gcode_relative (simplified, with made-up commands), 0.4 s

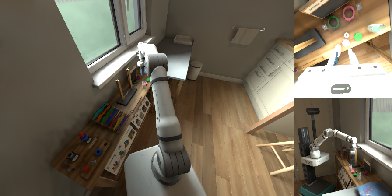R 752 -69 140, 0 0 -100, 49 -87 0, 34. Base. Camera 0 127 643, 65 -20 -73, -29 -96 0

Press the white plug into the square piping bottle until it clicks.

G91 G1 X33.1 Y1.3 Z-66.6 A-0.2 B0.0 C6.8 S34.5
